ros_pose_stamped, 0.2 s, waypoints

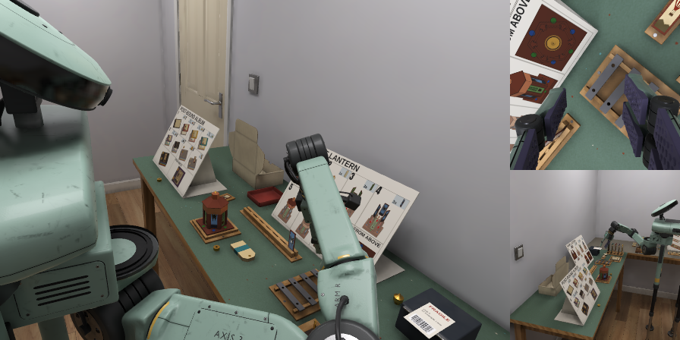R 682 48 1003, 42 7 -90, -68 -64 -36, 51. Base. Camera 224 -448 1438, 42 82 -39, 90 -43 6
pose: {position: {x: 0.6820, y: 0.0477, z: 1.0029}, orientation: {x: -0.887, y: 0.408, z: -0.181, w: 0.121}}
gripper: {position: 0.0506}
base: {forward: 0.0000, left: 0.0000, turn_left: 0.000}

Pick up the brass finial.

pose: {position: {x: 0.7678, y: -0.0045, z: 0.9829}, orientation: {x: -0.828, y: 0.548, z: -0.094, w: 0.078}}
base: {forward: -0.0002, left: 0.0007, turn_left: 0.000}
